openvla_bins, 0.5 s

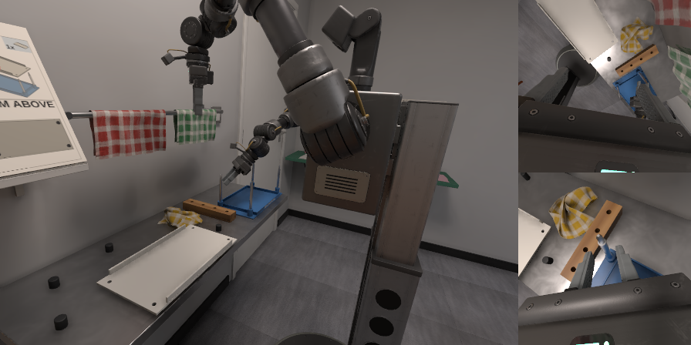R -145 36 1115, -70 71 0, -28 -28 92, 35. L -188 -192 776, -7 96 28, -28 -29 92, 110. Base. Camera 487, 7 -96 -28

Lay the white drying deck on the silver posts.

141 109 122 116 154 113 81 127 156 100 133 58 108 255 128 128 128
